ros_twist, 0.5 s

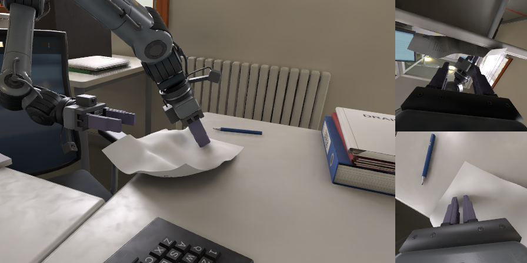R 505 112 19, 42 28 -86, 48 -88 -5, 14. L 332 54 55, 100 -8 -1, 8 99 -9, 56. Base. Camera 608 -538 291, -16 92 -36, 98 20 7

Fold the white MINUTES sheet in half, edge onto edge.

right_twist: {linear: {x: 0.000, y: 0.000, z: 0.000}, angular: {x: 0.00, y: 0.00, z: 0.00}}
right_gripper: {position: 0.014}
left_twist: {linear: {x: 0.023, y: 0.094, z: -0.019}, angular: {x: -1.56, y: 0.45, z: 0.46}}
left_gripper: {position: 0.059}
cmd_vel: {linear: {x: 0.000, y: 0.000}, angular: {z: 0.000}}
